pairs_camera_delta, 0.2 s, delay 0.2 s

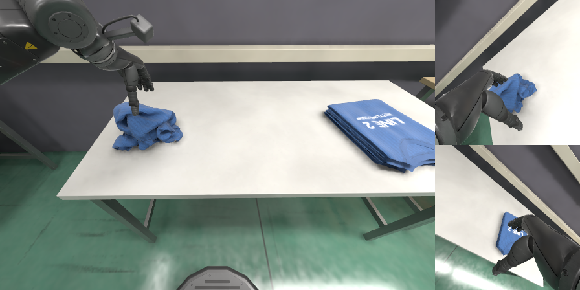R 459 -91 224, 0 68 73, 0 -73 68, 96, tips 15 -12 123, 21 106 124, 4 106 125, -13 107 122, -28 104 102. L -201 -127 428, 0 68 73, 0 73 -68, 96, tips 15 12 123, 21 -106 124, 4 -106 125, -13 -107 122, -28 -104 102. Base. Head 0 38. Camera 467, 0 -68 -73

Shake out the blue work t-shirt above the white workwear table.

R: position x=+0 y=+0 z=+0 | L: position x=-78 y=+7 z=+26 rotation rx=+0.1 ry=-0.1 rz=+0.0 | base forward=+0 left=+0 turn_left=+0.0
